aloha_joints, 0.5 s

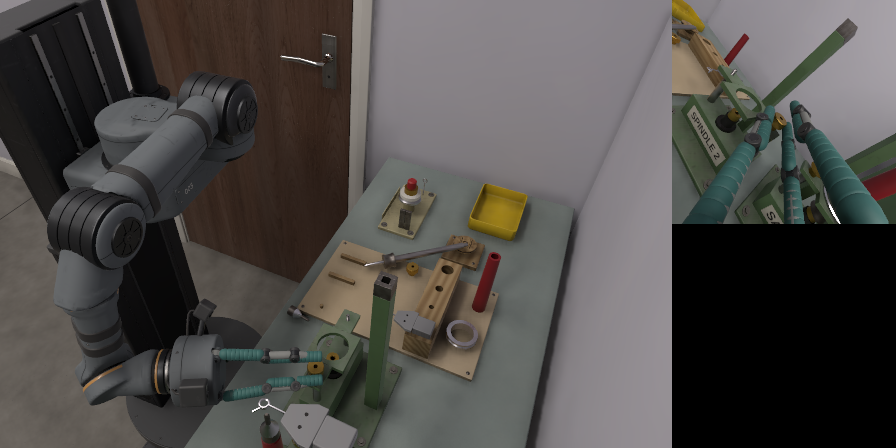R joints -10 101 86 83 27 115 -117, 480 -218 149, 91 42 -2, 2 0 100, 28. Torso joints 802. Base. Camera 654 -574 805, -26 68 -68, 93 36 0
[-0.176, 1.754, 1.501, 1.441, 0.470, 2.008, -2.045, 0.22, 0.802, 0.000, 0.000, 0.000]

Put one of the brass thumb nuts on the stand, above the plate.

[-0.176, 1.755, 1.503, 1.440, 0.470, 2.007, -2.046, 0.32, 0.802, 0.000, 0.000, 0.000]
